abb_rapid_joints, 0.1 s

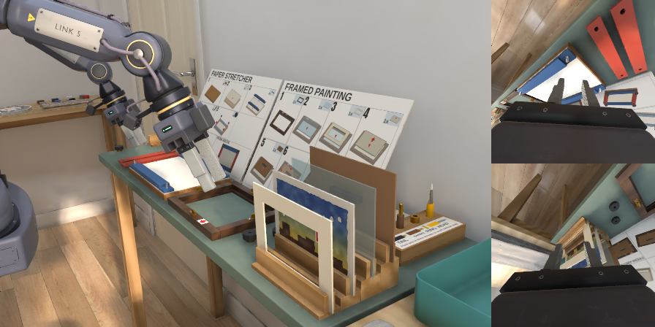R joints 20 10 -20 89 -19 45 14, 415 -577 184, 29 -31 -91, 73 69 0, 42. L joints -17 27 -4 106 -6 30 -30, 500 82 97, 30 -30 -90, 71 71 0, 33. Torso joints 438. Base. Camera 97 -1237 440, 48 82 -31, 86 -51 -5
T_ROB_R: MoveAbsJ [20.3,9.6,-19.9,88.9,-19.0,45.0,13.7], vmax, fine, tool0;
T_ROB_R: g_MoveTo 41.8;
T_ROB_L: MoveAbsJ [-16.6,27.3,-4.5,106.2,-6.4,29.9,-30.3], vmax, fine, tool0;
T_ROB_L: g_MoveTo 33.5;
Set_torso [438.4];
Set_base [0.0,0.0,0.0];

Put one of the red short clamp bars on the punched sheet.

T_ROB_L: MoveAbsJ [-20.6,27.2,-10.6,107.1,-8.1,27.9,-20.7], vmax, fine, tool0;
Set_base [-0.1,0.0,0.0];
